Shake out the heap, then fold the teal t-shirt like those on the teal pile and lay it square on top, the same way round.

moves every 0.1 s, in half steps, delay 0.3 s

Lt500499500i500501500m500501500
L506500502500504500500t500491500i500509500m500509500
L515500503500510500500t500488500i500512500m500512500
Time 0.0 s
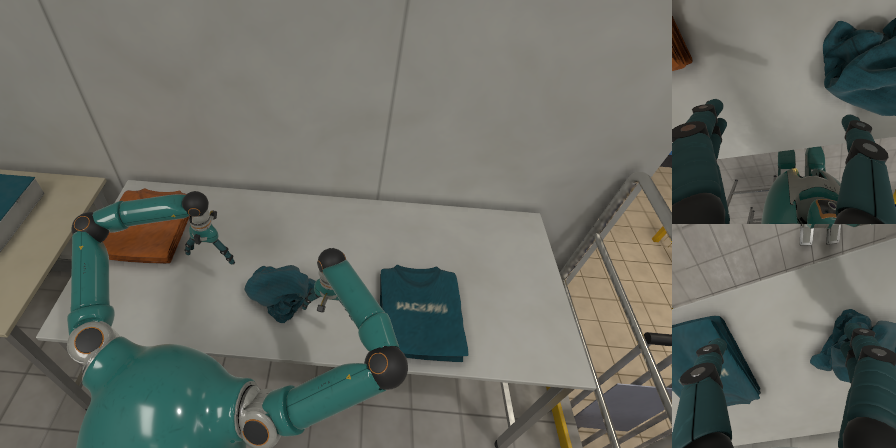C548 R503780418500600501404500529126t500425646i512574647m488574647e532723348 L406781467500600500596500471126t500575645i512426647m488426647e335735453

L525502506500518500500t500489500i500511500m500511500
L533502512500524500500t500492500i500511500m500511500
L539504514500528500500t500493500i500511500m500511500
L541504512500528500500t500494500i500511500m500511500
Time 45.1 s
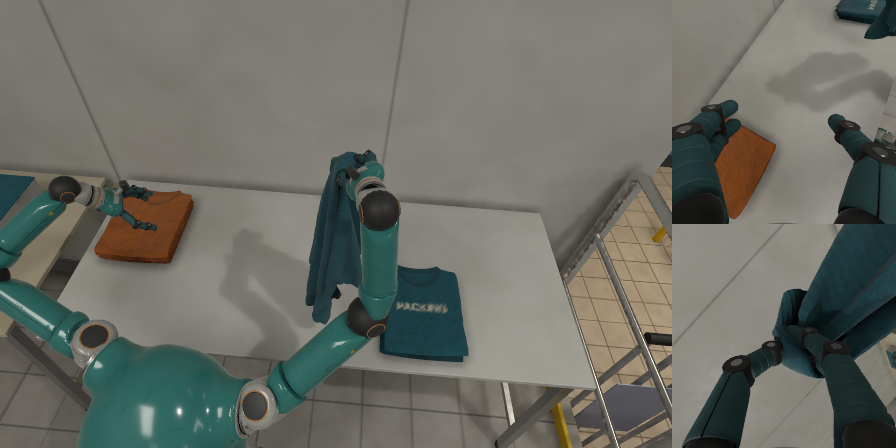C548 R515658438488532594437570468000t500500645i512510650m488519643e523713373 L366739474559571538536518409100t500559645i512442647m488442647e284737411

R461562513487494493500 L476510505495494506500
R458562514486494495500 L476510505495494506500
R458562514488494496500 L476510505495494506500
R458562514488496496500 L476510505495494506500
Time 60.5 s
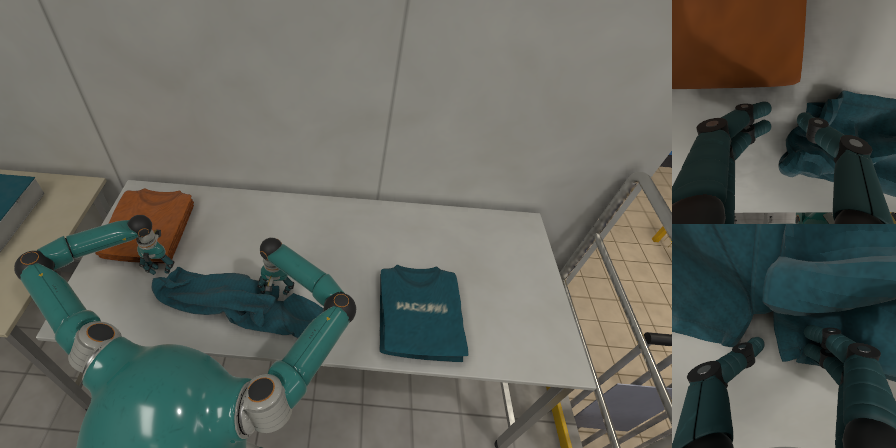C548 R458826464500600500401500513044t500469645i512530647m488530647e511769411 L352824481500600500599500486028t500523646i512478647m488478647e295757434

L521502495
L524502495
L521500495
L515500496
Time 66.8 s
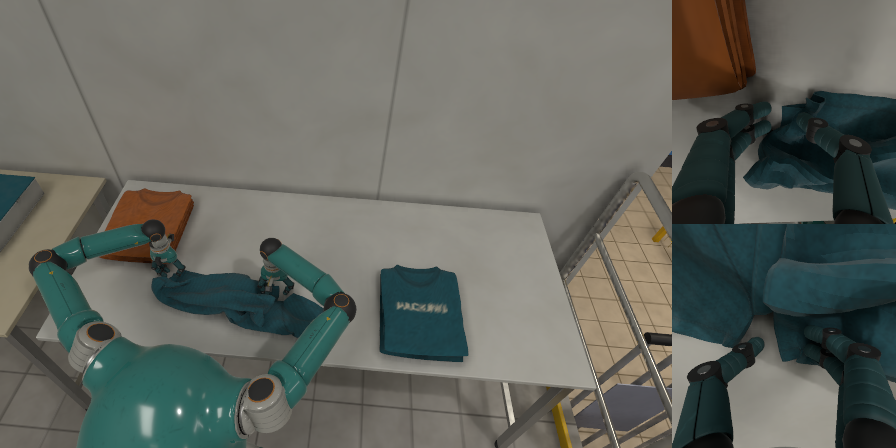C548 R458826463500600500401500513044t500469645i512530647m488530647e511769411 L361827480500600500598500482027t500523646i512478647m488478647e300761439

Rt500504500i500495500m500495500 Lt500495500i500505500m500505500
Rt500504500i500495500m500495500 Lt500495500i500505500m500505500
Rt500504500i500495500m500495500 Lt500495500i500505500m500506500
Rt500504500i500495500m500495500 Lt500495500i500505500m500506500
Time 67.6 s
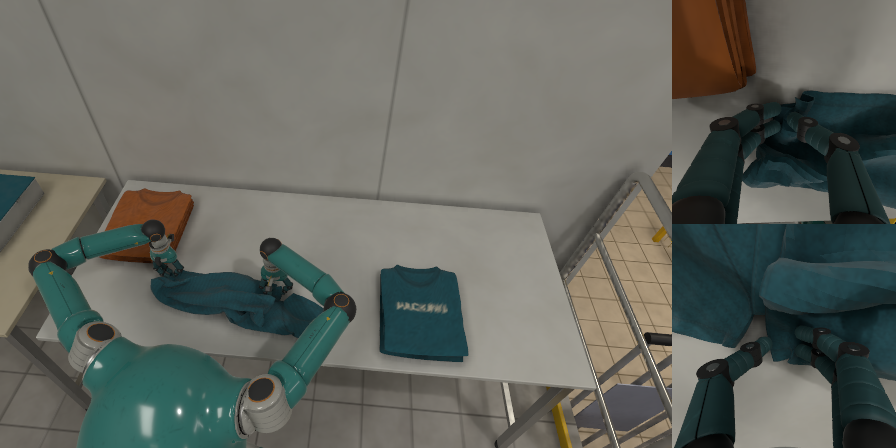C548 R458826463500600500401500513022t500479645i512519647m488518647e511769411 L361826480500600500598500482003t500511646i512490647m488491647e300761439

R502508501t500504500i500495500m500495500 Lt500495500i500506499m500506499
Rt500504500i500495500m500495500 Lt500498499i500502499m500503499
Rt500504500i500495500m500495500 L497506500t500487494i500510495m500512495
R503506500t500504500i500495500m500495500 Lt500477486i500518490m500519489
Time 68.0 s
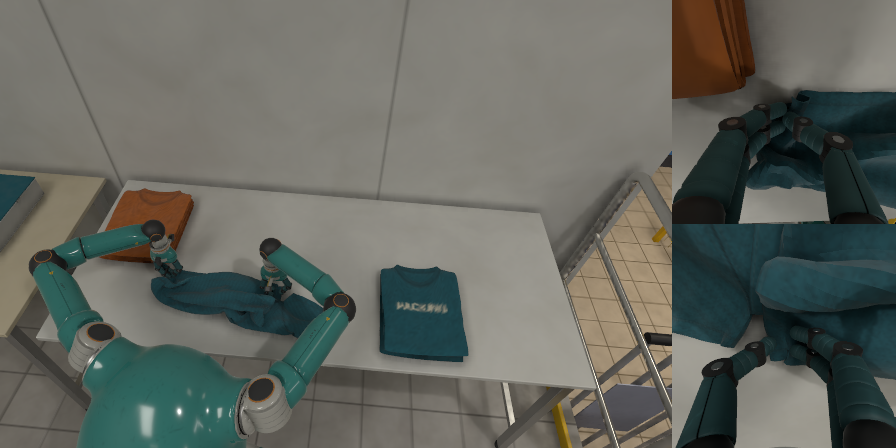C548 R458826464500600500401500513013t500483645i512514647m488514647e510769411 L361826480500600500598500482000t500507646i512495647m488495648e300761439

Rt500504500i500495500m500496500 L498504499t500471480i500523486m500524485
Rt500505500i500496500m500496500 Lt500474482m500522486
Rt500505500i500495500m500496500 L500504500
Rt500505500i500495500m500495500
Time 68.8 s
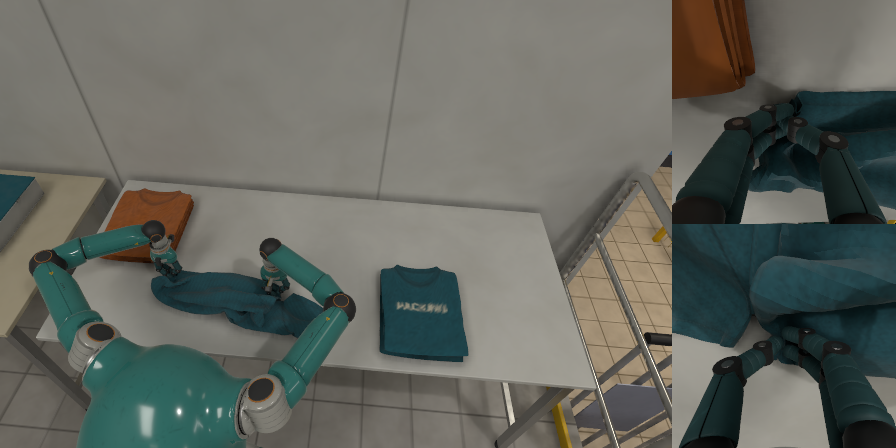C548 R458826464499600500401499513000t500490646i512506647m488506647e510769411 L361827480500600500598500482000t500501643i512502644m488502645e300761439

Rt500531480i500475486m500475486
hold
R502506501 L499506502
L499504502
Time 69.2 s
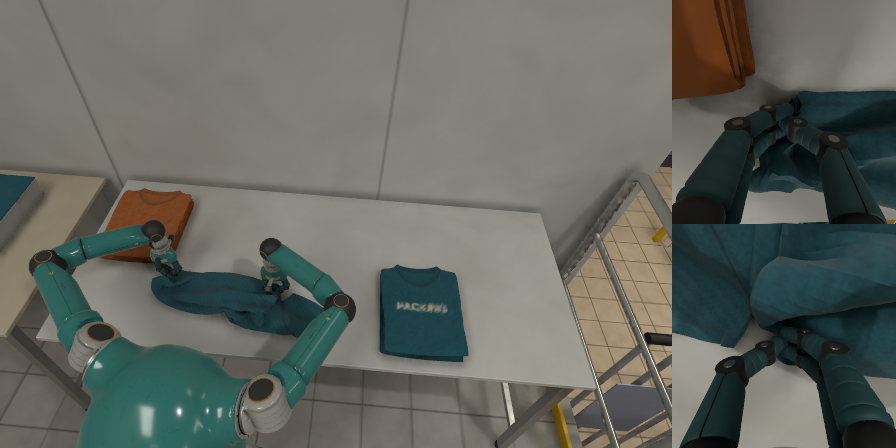C548 R458826463500600500401500513000t500494645i512503646m488502646e511769411 L361827480500600500598500482000t500501643i512502644m488502645e300761439

hold
L499506502500500500500
hold
R500508500
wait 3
R502500501 L499498502
R502494501 L499492502
R502484501 L499484502m500519488
R503480500 L500476500i500518489
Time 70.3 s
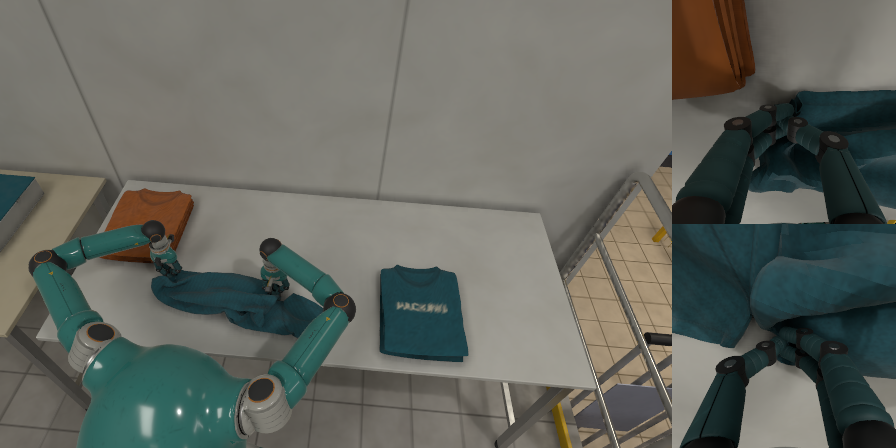C548 R458826463500600500401500513000t500494645i512503646m488502646e510769411 L361827480500600500598500482000t500500643i512502644m488502645e300761439

R500474500 L501472498t500478485
R500476500 L500476500m500516490
R500478500 L502480501
R500484500 L500484500
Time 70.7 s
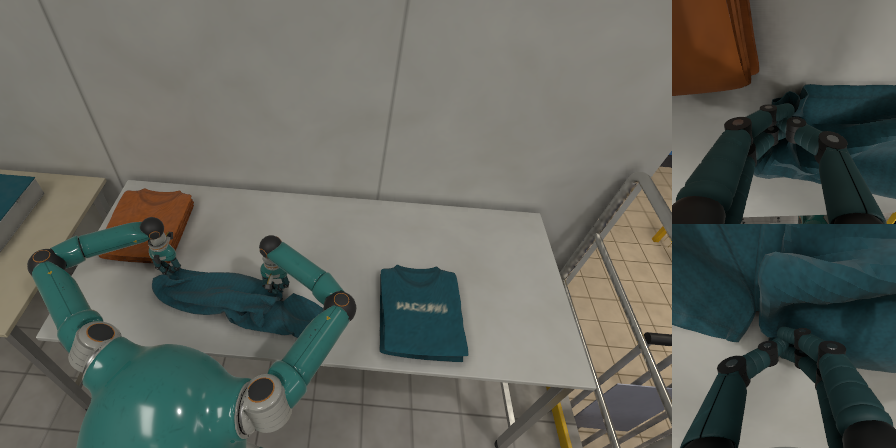C548 R458822464500600500401500513000t500497644i512501646m488501646e511767411 L361822480500600500598500482000t500499642i512503644m488505644e299760439

L500492500
Lt500507503i500493502m500491503
hold
Li500494502
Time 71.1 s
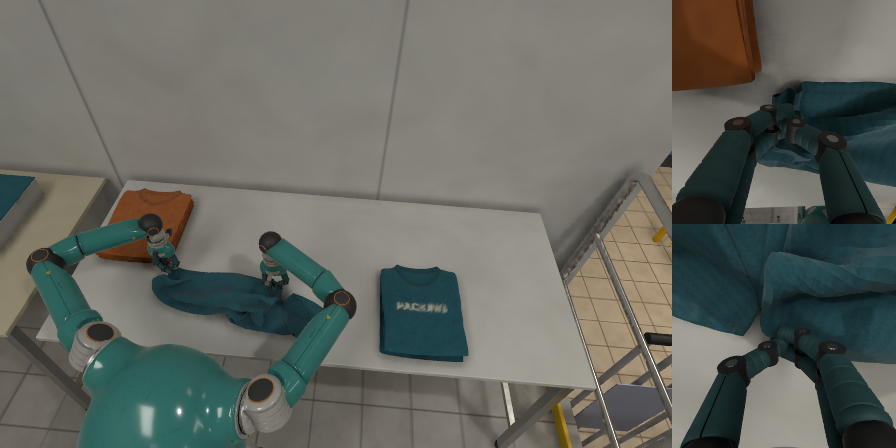C548 R458818464500600500401500513000t500497644i512501646m488501646e511766411 L361819480500600500598500482000t500498642i512503644m488505644e299759439

Lt500502501i500499501m500496501
L500500500t500502501m500497501
R500500500500502500500 Lt500505501i500497501m500495502
Lt500506501i500496501m500494502
Li500495501m500493502
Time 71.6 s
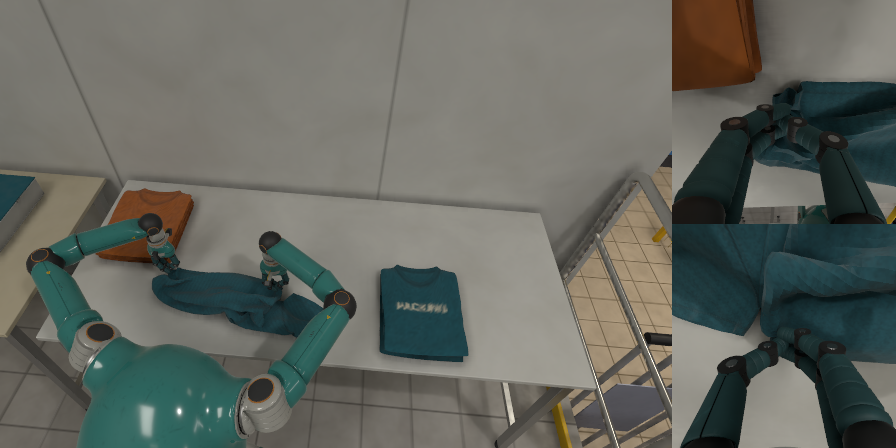C548 R458818464500600500401500513000t500497644i512501646m488501646e511766411 L361819480500600500598500482000t500500643i512499645m488501644e299759439

Lt500505501i500496501m500494502
hold
L506500499t500510503i500491503m500488504
L513498499498500499500t500524504i500477504m500476505
L513498499t500531503i500471503m500471504
Lt500533502i500471501m500467503
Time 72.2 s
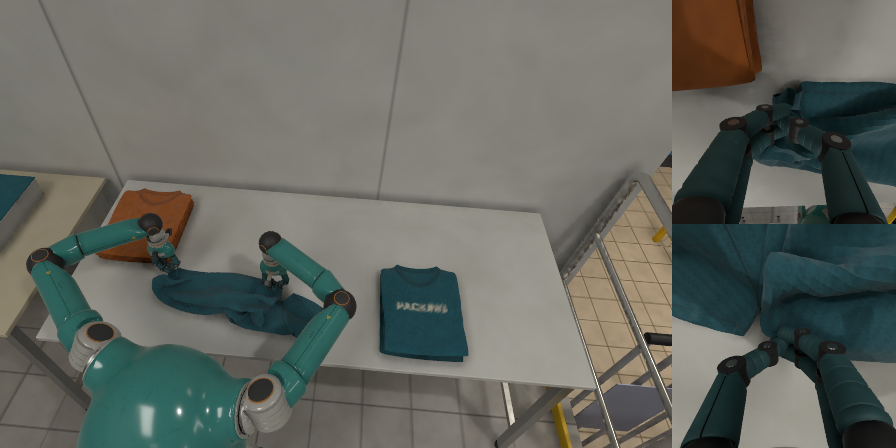C548 R458818464500600500401500513000t500497644i512501646m488501646e511766411 L361819480500600500598500482000t500501642i512499644m488501644e300759439

Lm500479500
Lt500509500m500489499
Lt500502500i500497500
Lm500500499
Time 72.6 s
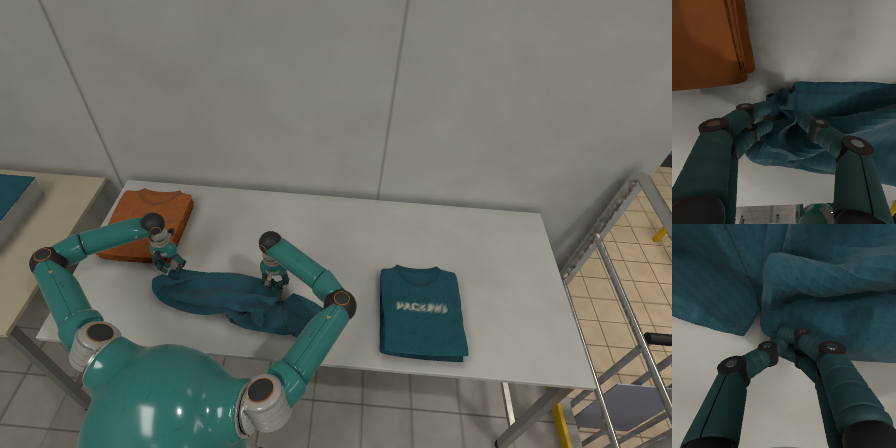C548 R458818464500600500401500513000t500497644i512501646m488501646e511766411 L363819480500600499598500482043t500532645i512471648m488472648e301759440

hold
Lt500499501i500501500
Lt500498501
Lm500501500
hold
Lt500499500i500501499
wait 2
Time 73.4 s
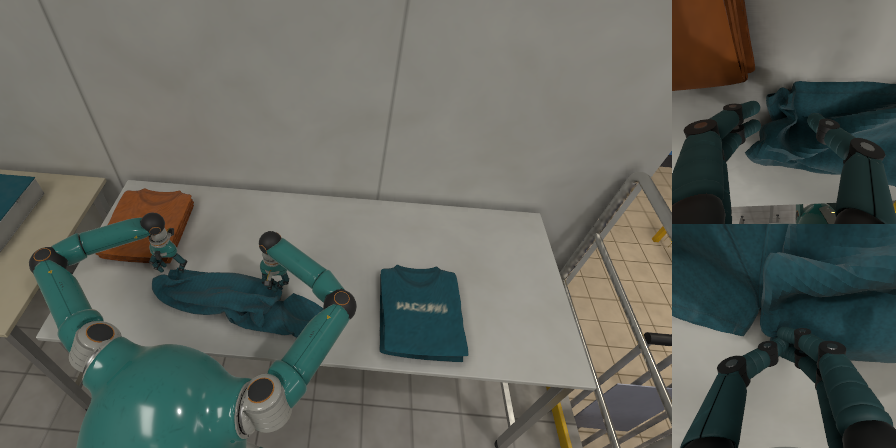C548 R458818464500600500401500513000t500497644i512501646m488501646e511766411 L363819480500600500598500482050t500534645i512467646m488466647e301759440

L500502500
L500504500
L500508500
L500510500
L500512500
L500512500
L500512500
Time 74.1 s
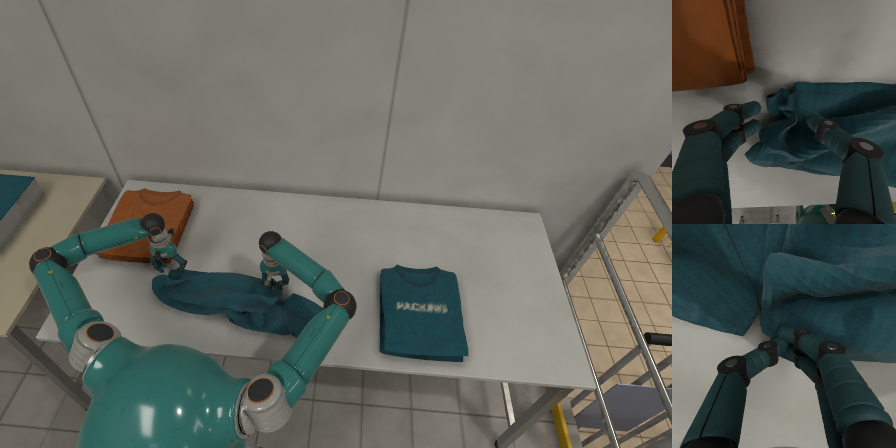C548 R458818464500600500401500513000t500497644i512501646m488501646e511766411 L363820480500600500598500482050t500534645i512467646m488466647e301760440

L500512500
L500510500
L500510500
L500512500
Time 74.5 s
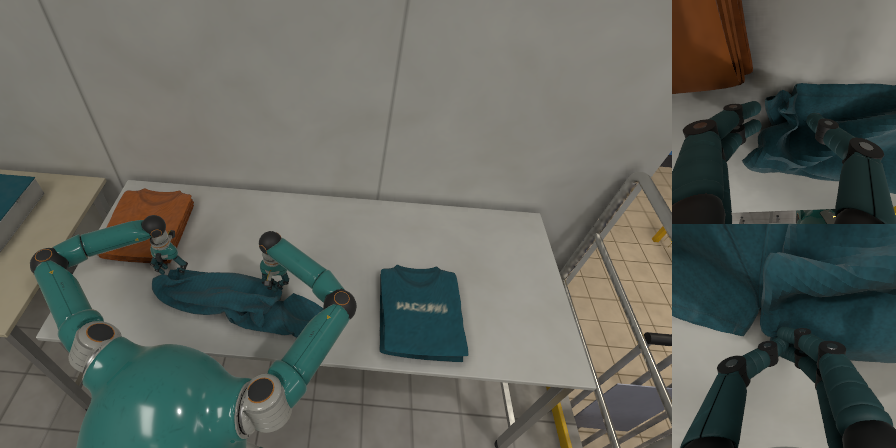C548 R458818464500600500401500513000t500497644i512501646m488501646e511766411 L363822480500600499598500482050t500534645i512467646m488466647e301761440

L500512500
L500510500
L501510498
L501512498502502501500
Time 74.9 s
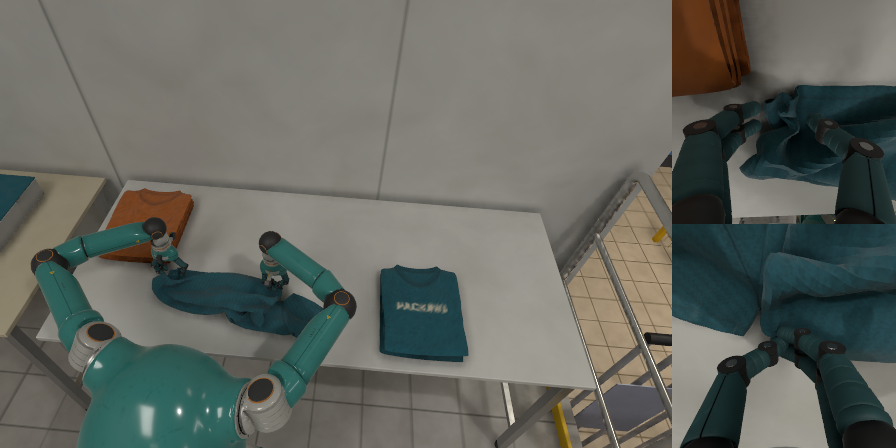C548 R458818464500600500401500513000t500497644i512501646m488501646e511766411 L363825480500600499598500482050t500534645i512467646m488466647e301761440

L500512500
L500510500
L500500500
Lm500501500
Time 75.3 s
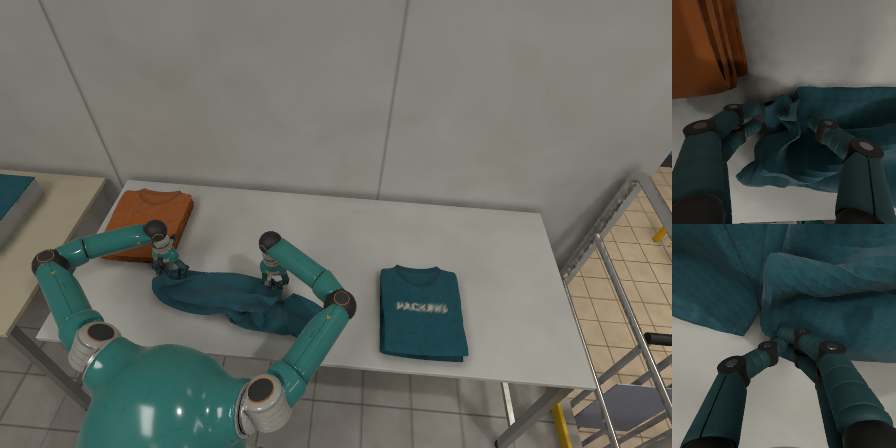C548 R458818464500600500401500513000t500497644i512501646m488501646e511766411 L363827480500600500598500481050t500534645i512467646m488466647e301762440

hold
hold
hold
hold
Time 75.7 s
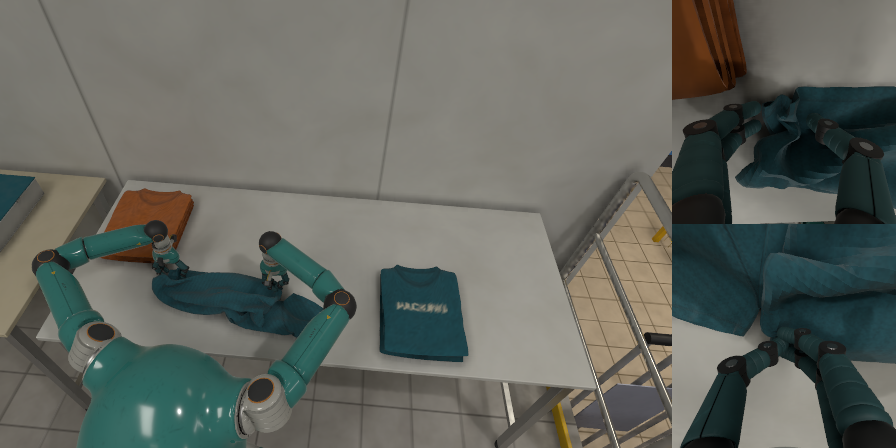C548 R458819464500600500401500513000t500497644i512501646m488501646e511766411 L363827480500600500598500481050t500534645i512467646m488467647e301763440

Lt500495500i500505500m500505500
hold
Lt500495500m500505500
Lt500495500i500505500m500506500
L499502502t500495500i500505500m500505500
L499504502t500495500m500505500
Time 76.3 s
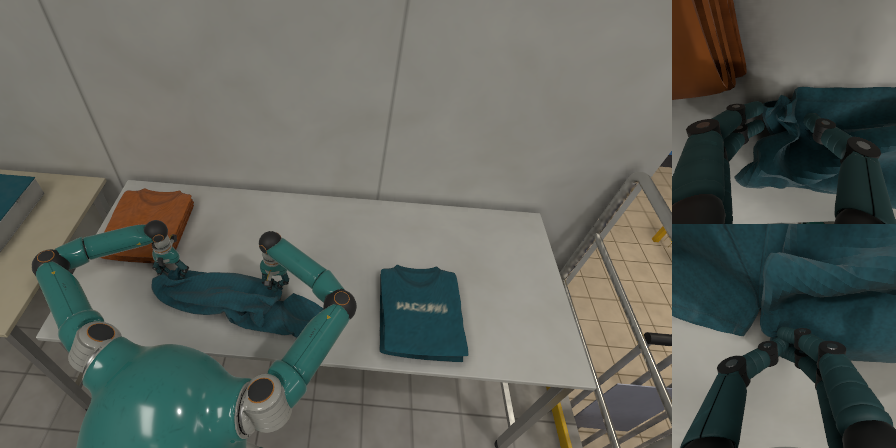C548 R458818464500600500401500513000t500497644i512501646m488501646e511766411 L363827480500600500598500481042t500530645i512471646m488471647e301762440

L500504500t500495500i500505500m500506500
Lt500495500i500504500
Lt500495500i500505500m500505500
Lt500495500i500505500m500506500
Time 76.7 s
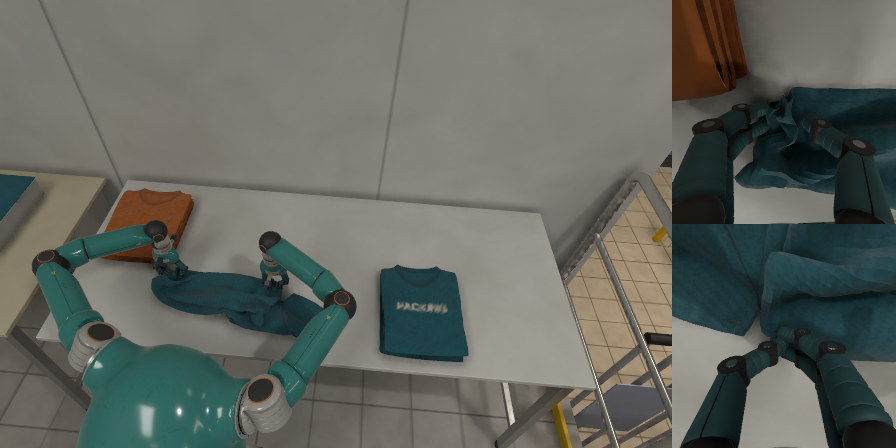C548 R458818463500600500401500513000t500497644i512501646m488501646e511766411 L363827480500600500598500481032t500525645i512476646m488477647e301763440

Lt500495500i500505500m500506500
L498506499t500495500i500505500m500506500
Lt500495500i500505500m500506500
Lt500495500i500505500m500506500
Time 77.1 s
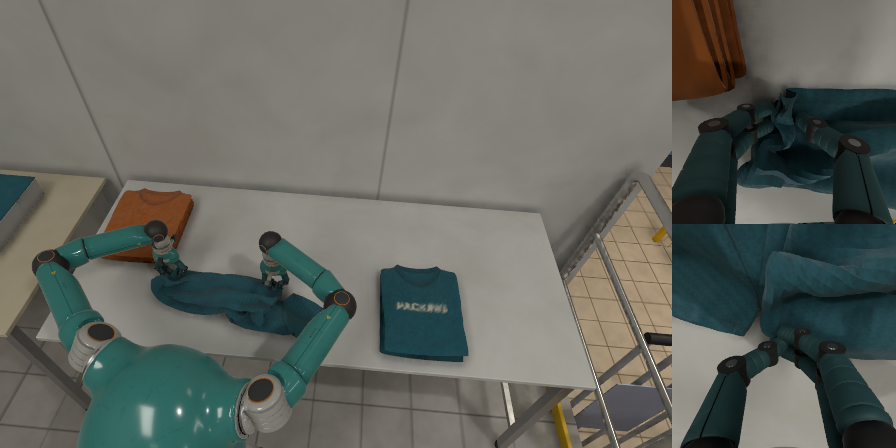C548 R458818463500600500401500513000t500497644i512501646m488501646e511766411 L363827480500600500598500481021t500520646i512481646m488483647e301763440

L497504500t500495500i500505500m500506500
Lt500495500i500505500m500506500
L497506500500498500500t500495500i500505500m500506500
Lt500495500i500505500m500506499
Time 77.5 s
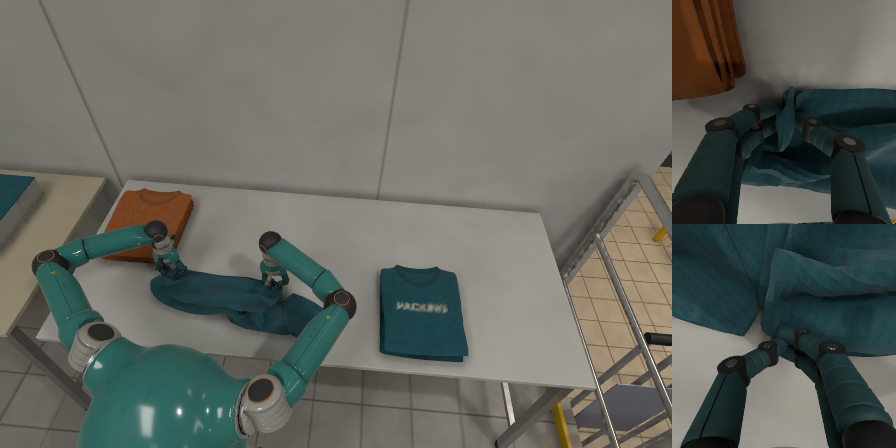C548 R458818463500600500401500513000t500497644i512501646m488501646e511766411 L363827480500600500598500481012t500516645i512486647m488489647e301763440

L498504499t500499500i500505500m500507499
Li500506499m500507499
Lt500500499i500507499
Li500507499
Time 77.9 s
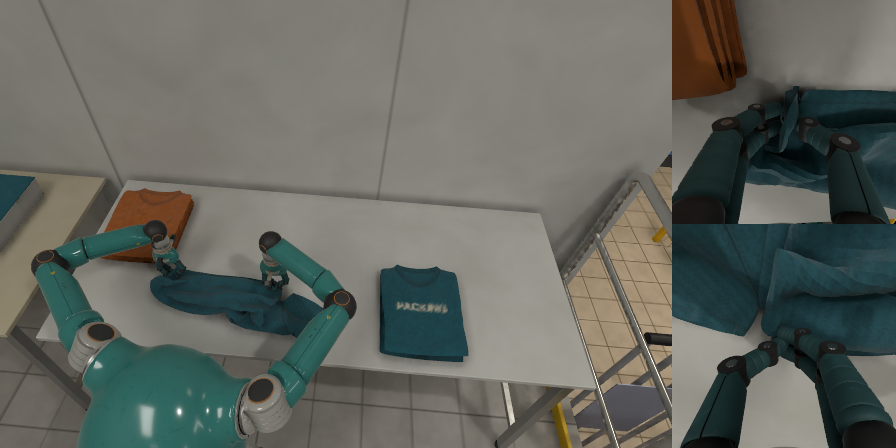C548 R458818463500600500401500513000t500497644i512501646m488501646e511766411 L363827480501600500598500482004t500513646i512491647m488494647e301762440

L500506500
Lt500494498i500504498m500505498
L500504500t500482492i500512493m500514493
Lt500472485i500520488m500522487
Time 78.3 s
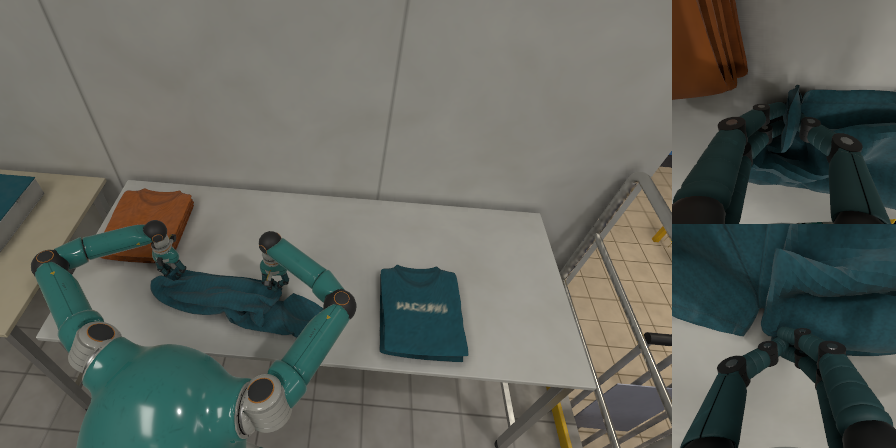C548 R458818463500600500401500513000t500497644i512501646m488501646e510766411 L363827480500600500598500482002t500516646i512495647m488497648e301762440

Lt500469482i500523486m500525485
hold
L500504500
Li500522487
L500506500
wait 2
R500492500 L500488500
R500482500 L500470497
R502470501 L501448498
R502464501 L501436498
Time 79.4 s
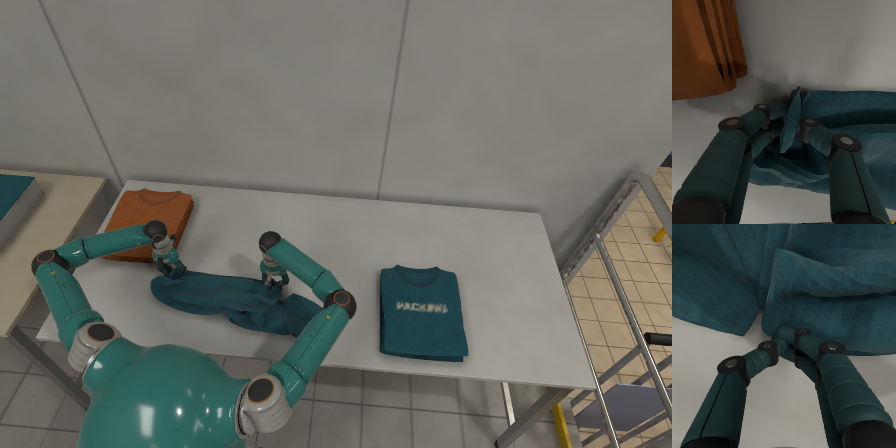C548 R458818463500600500401500513000t500497644i512501646m488501646e511765411 L363826480500600500598500482000t500514645i512496646m488498647e301762440

R502460501 L501430498
R501458498501500498500 L502430497500502500500
R501452498506498499500 L504430495503502500500
R504450498511496498500 L502430494510500497500
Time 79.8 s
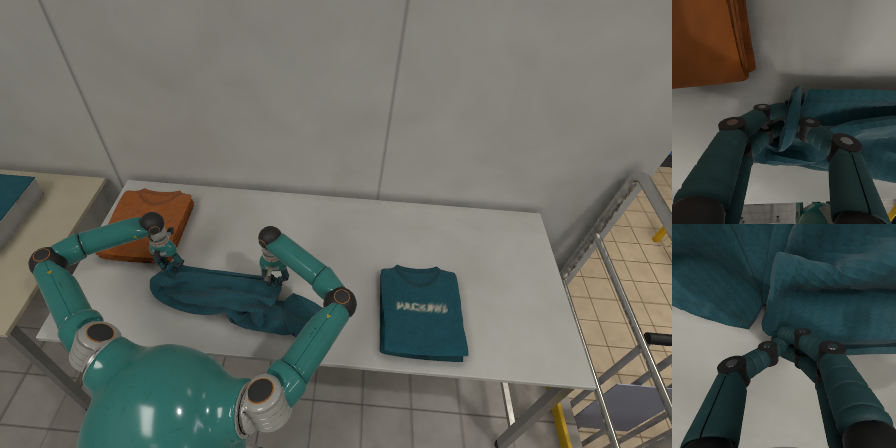C548 R458810464500600500401500513000t500497644i512501646m488501646e510762411 L363813480500600500598500482000t500514645i512496646m488498647e301758439

R505446496514496498500 L503430492515500496500
R506442495516496499500 L507432490515502496500
R509440494516496499500 L509432491515502496500
R509438494514496498500t500526483e515464483 L509432491515500496500
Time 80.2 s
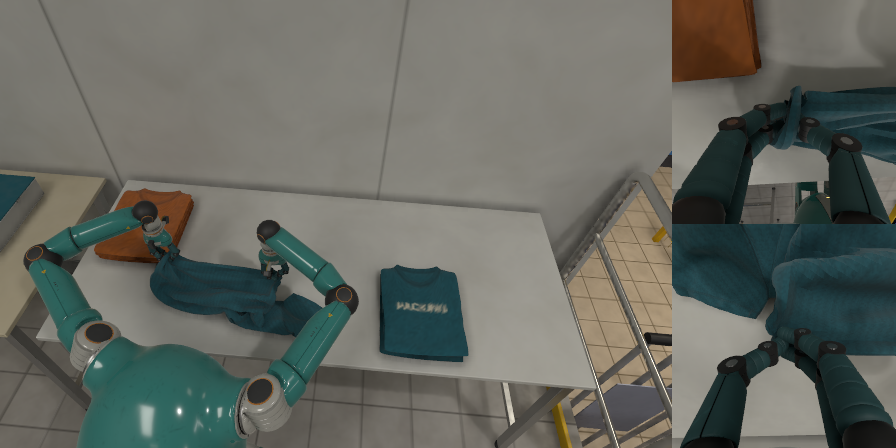C548 R459799463501600507401500511000t500497644i512501646m488501646e512756410 L364798478502600507598499481000t500514645i512496646m488498647e299752438

R509436494515496496500e513458482 L508432489514500495500
R512436494516496499500t500519487e513464482 L511434488514502495500
R510430493516496499500 L511432488515502496500
R513428492516496499500i500484490m500484490 L512432487515500496500e505474496
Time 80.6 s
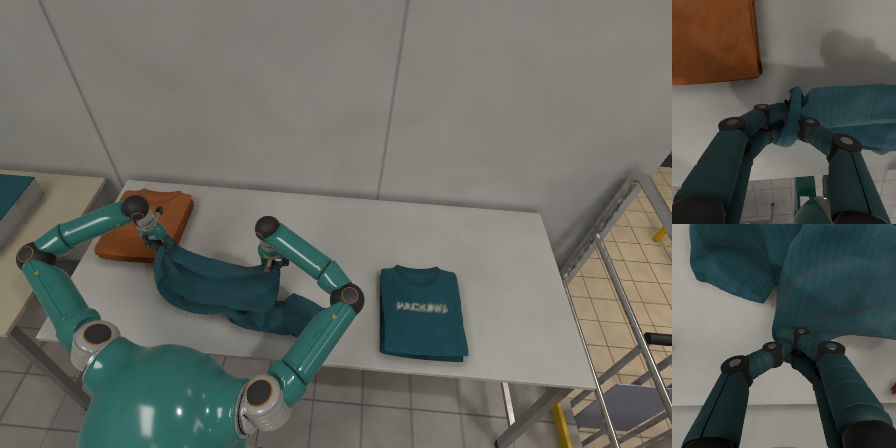C548 R461785462502598519400501508000t500503641i512497644m488496643e515749406 L366782476506598519598498480000t500514645i512496646m488498647e299748436

R513428492516494499500 L512432487514500495500
R514428491517494497500 L514432488515502496500
R514428491515496496500t500494503i500506502m500506502 L514434488515502496500
R515426493514496498500e506456475 L514432488515500496500
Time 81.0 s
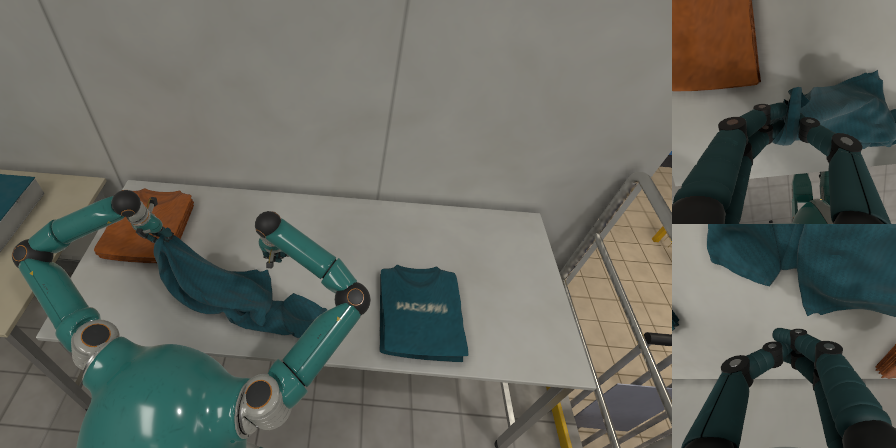C548 R464771461502595530400501505000t500503641i512496644m488496643e518743403 L368769474508595529598497480000t500514645i512496646m488498647e299744435

R515426493516496499500t500496503i500505502m500505502e508452469 L514432488516500495500
R516426492516496499500t500501499i500499499m500499500e507460470 L514434488516502495500e513474502
R515426493517496497500t500498500i500501500m500501500e505468476 L514432488515502496500e514468498
R515428493517496497500t500494502i500504501m500504502 L513432489514500495500e514464495
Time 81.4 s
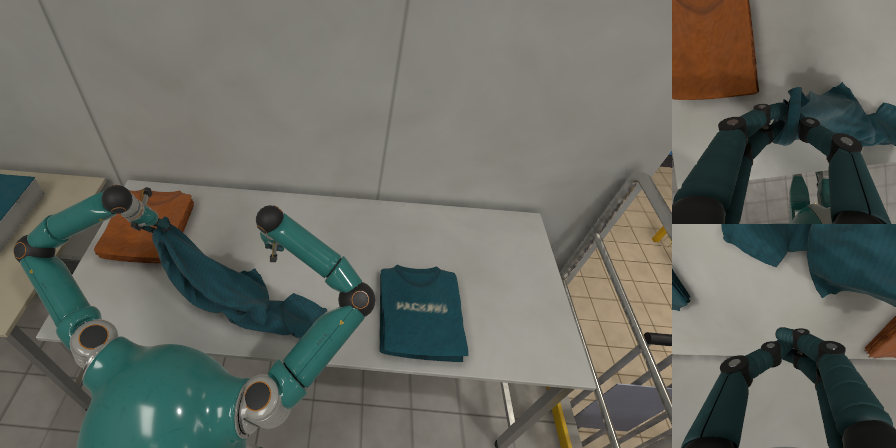C548 R467753459503590543400503501000t500501642i512500645m488500644e520733396 L372752471512590541598497478000t500514645i512496646m488498647e302739436

R513432492516496499500t500493502i500505502m500505502 L513434489515500496500e514466495
R512430494516496499500 L513432489516502495500e513464492
R514430495518496499500 L513432492516502495500e511466491
R512432497519498501500t500494502 L511432491518502496500e511466488
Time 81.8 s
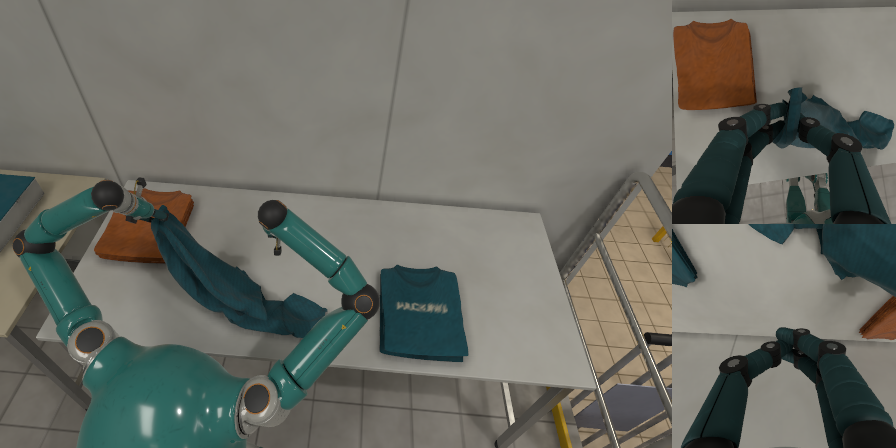C548 R470739458503585552400504499000t500501642i512500645m488499644e521728392 L374739469515585550597496477000t500514645i512496646m488498647e305733436

R511434495519498501500m500505502 L511432491520504497500e509468487
R512432494519498501500t500494502i500505502m500506503 L511432491521504495500e511472491
R512432494520498502500t500493502i500506502 L511432491519504494500
R511434495520498502500 L510434493519504494500
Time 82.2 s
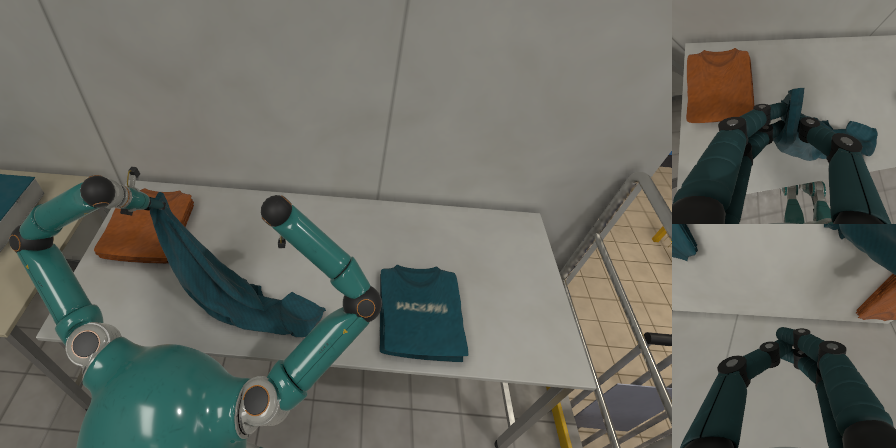C548 R473723457501577563400504497000t500500641i512500645m488499644e522724388 L377724468519578560597495475000t500514645i512496646m488498647e307726434

R512436497519498501500t500493502m500507503 L510434493519504494500
R512432497519500501500t500493502i500507503 L510432493519502494500
R512432497520498502500t500493502m500508503 L511432491521502495500
R512432497520498502500t500493502i500508503 L511432491521504495500
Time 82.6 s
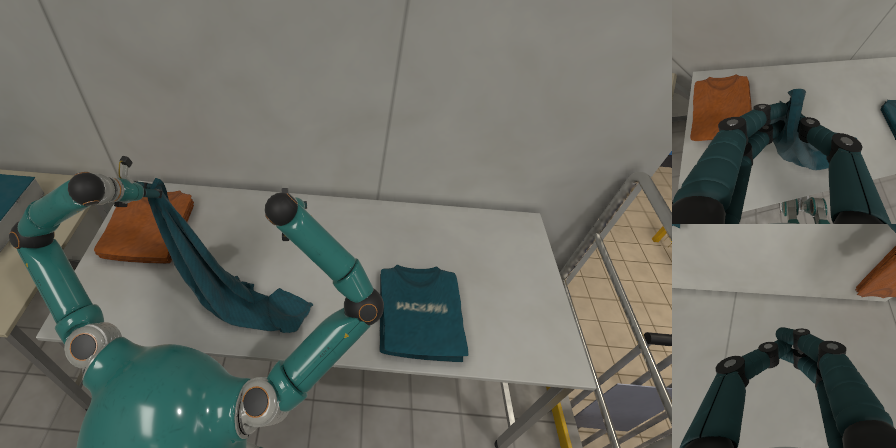C548 R476706455499566575400503496000t500500640i512499644m488499644e522720384 L380707466525566571596495471000t500514645i512496646m488498647e312719433

R512434494520498502500t500493502e500484483 L512434494518504496500
R511434495520498502500t500493502 L512432494519502494500
R514432495520498502500 L511432491521502495500
R511434495519498501500 L511434491521504495500
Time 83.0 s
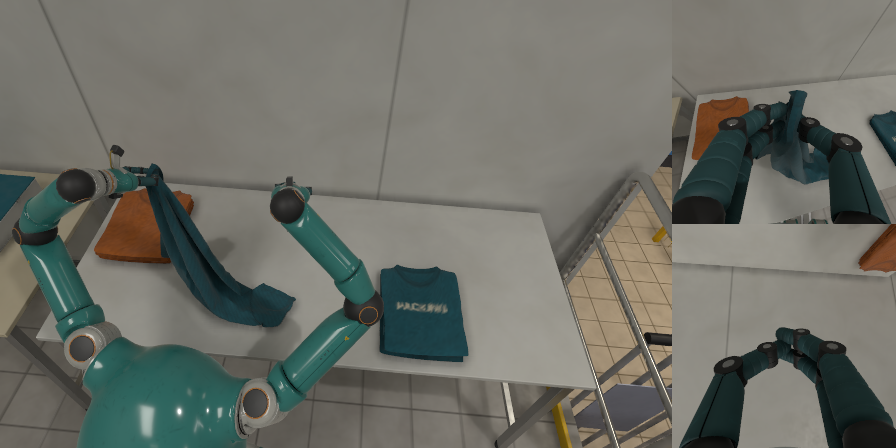C548 R478691455497554584400502495000t500499640i512499644m488499644e522716381 L382692465529554579595496468000t500514645i512496646m488498647e316714432

R511432495520500502500 L512432494521504495500
R511434495520500502500t500493503 L511432495519504494500
R512432497520498502500 L512432494519504494500
R512434497519498501500 L512434494521502495500
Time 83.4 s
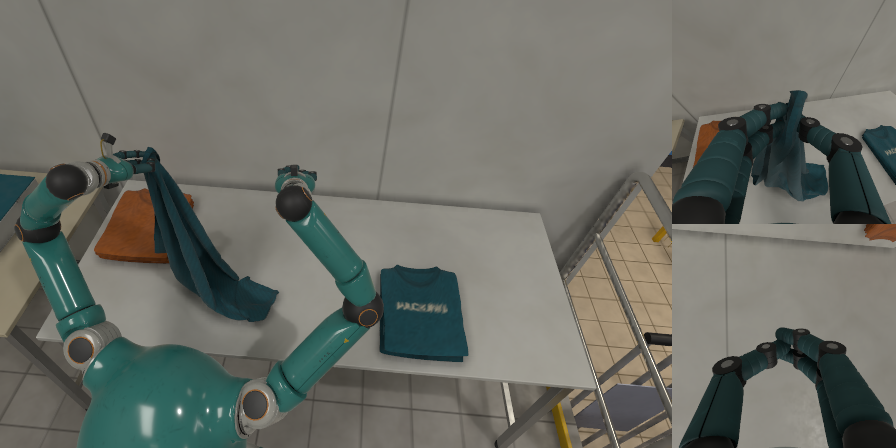C548 R481678454495543590400501494000t500498639i512499644m488499644e521714379 L385678463532542585594498466000t500514645i512496646m488498647e320710431

R511434495520498502500m500509504 L512434494521502495500
R511436495520498502500 L511436495519504494500
R510444497516500502500 L508446496516504495500
R507460497512500501500 L505460496512502497500
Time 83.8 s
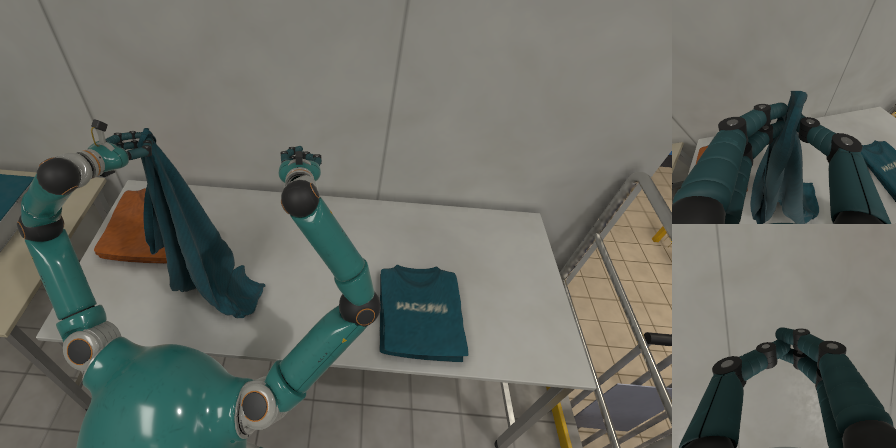C548 R484661453493527596400500493000t500498639i512499644m488499644e518711378 L388661462535527590593500463000t500514645i512496646m488498647e325704429

R504480498507500500500 L504478498
L503494500503500500500m500524486
hold
hold
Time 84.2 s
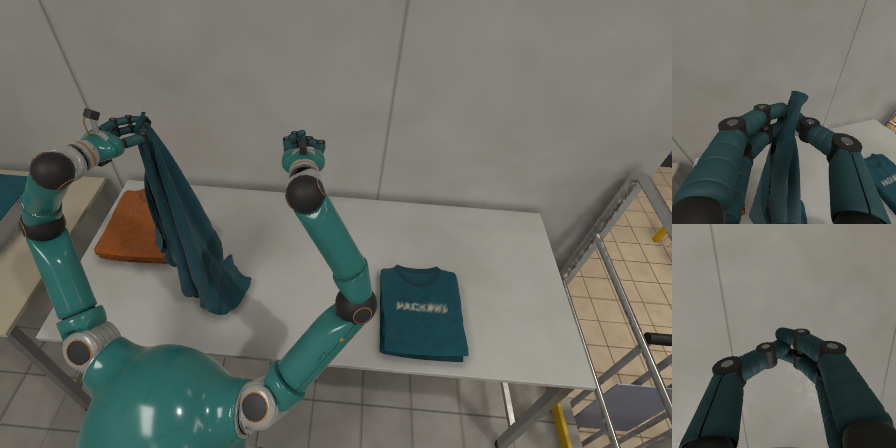C548 R485652452492518598400500492000t500498639i512499644m488499644e517709378 L389652462538518591592500462000t500514645i512496646m488498647e328702427

hold
R500500500
hold
hold
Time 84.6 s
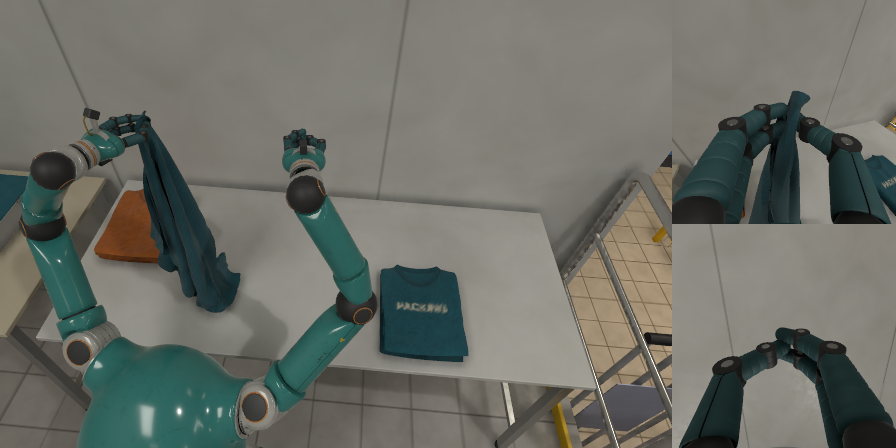C548 R485652452492518598400500492000t500498639i512499644m488499644e517709378 L389652462538518591592501462000t500514645i512496646m488498647e328702428

hold
hold
hold
hold
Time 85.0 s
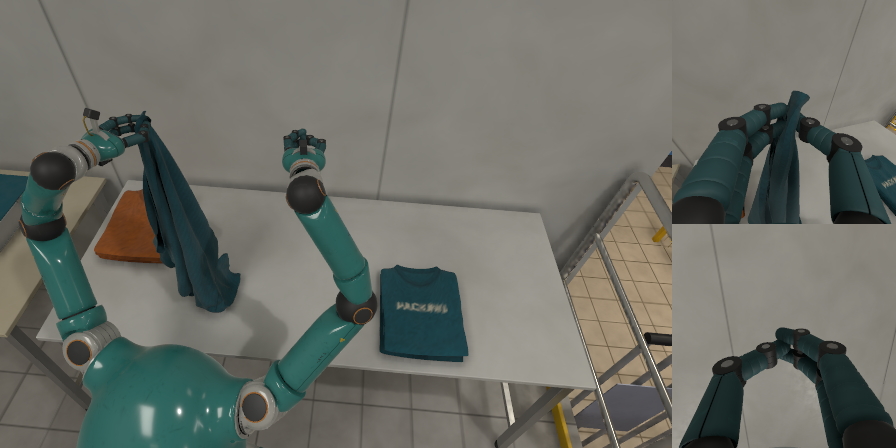C548 R485652452493518598400500492000t500498639i512499644m488499644e517709378 L389652462538518591592501462000t500514645i512496646m488498647e328702428

hold
hold
hold
hold
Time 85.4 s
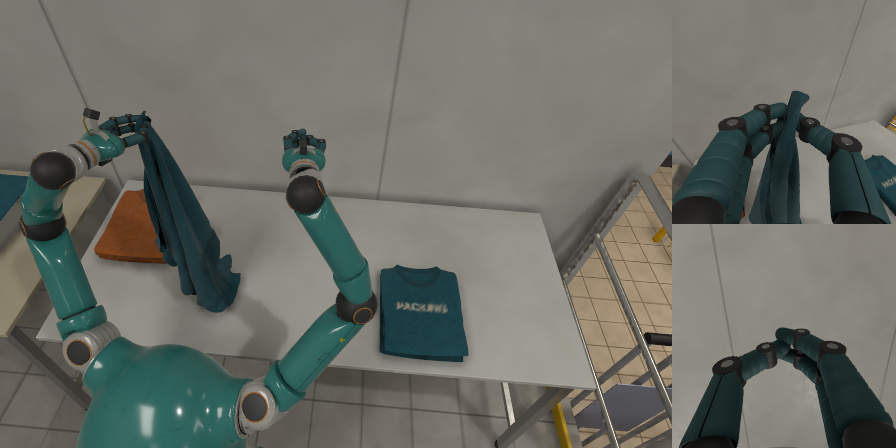C548 R485652452493518598400500492000t500498639i512499644m488499644e517709378 L389652462538518591592501462000t500514645i512496646m488498647e328702428

hold
hold
hold
hold
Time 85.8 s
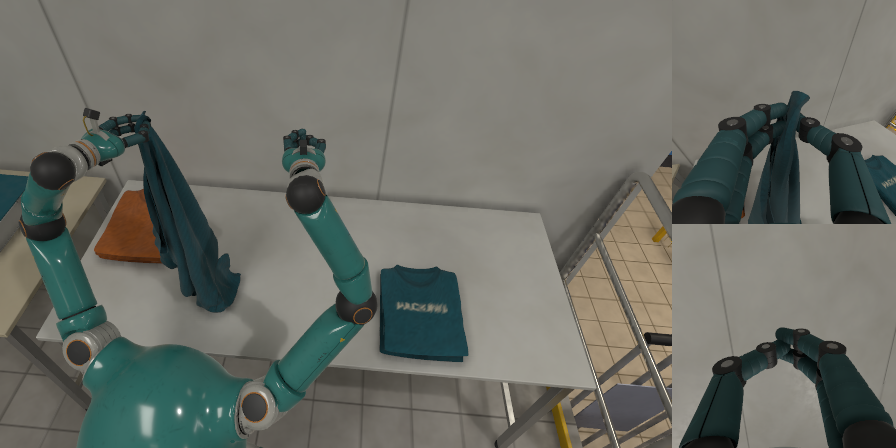C548 R485652452493518598400500492000t500498639i512499644m488499644e517709378 L389652462538518591592501462000t500514645i512496646m488498647e328702428

hold
hold
hold
hold
hold
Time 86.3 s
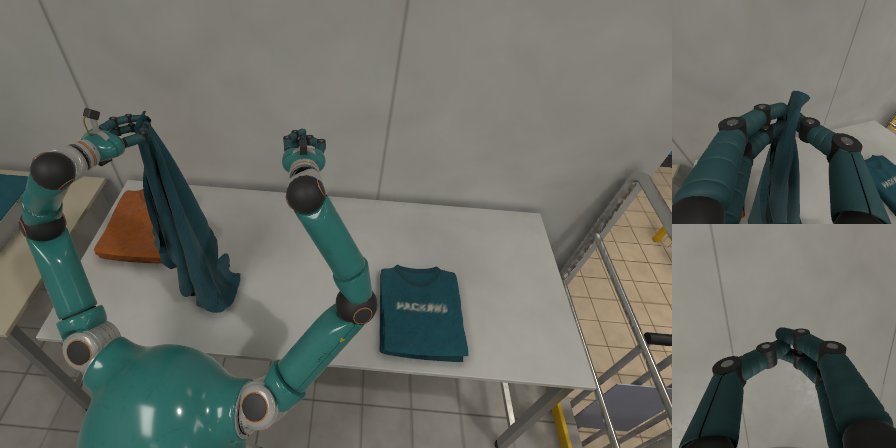C548 R485652452493518598400500492000t500498639i512499644m488499644e517709378 L389652462538518591592501462000t500514645i512496646m488498647e328702428

hold
R504520498500498500500 L508500499
R505542496498496499500t500486504i500516505m500516505 L518500499500502500500
R511562495497492500500t500468506i500527506m500527507 L528502498
R513576492496490499500t500459505i500539505m500540506 L533502499500504500500
R514584491496490499500t500465500i500535500m500535500 L536504499
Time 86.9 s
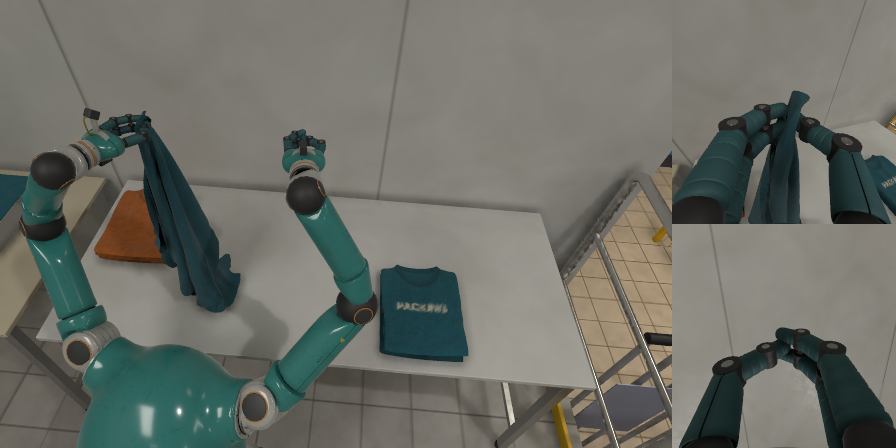C548 R485653452492517598400500492000t500498639i512499644m488499644e518710378 L389652461538518591592501462000t500514645i512496646m488498647e328702428

R513582489496490499500t500480499m500525498 L534504500499504502500
R511582491496490499500t500492499i500512497m500512497e544548460 L533502499499504502500
R511582491494490501500i500504498m500504498e541546451 L534502497500504500500
R513582489494492501500t500501501i500500499m500500499 L536504499498504499500
